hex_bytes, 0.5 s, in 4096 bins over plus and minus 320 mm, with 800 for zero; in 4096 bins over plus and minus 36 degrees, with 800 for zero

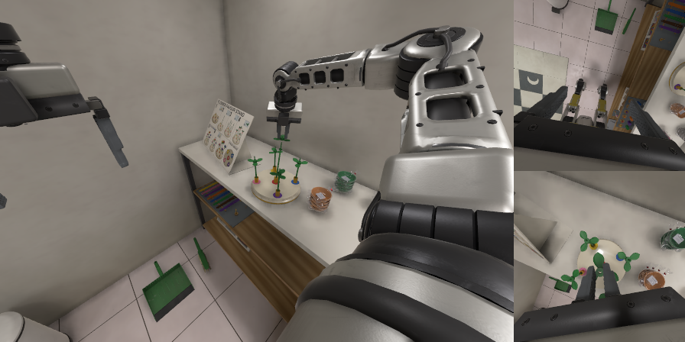R 95 253 597, 6 94 33, 98 0 -18, 15. L -247 131 179, 0 100 0, 71 0 71, 110. Base. Head -45 35. Camera 501, 0 57 82, 100 0 0

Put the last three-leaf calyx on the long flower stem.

7E87FD841800800800FFF800800800800800800000800800800800800
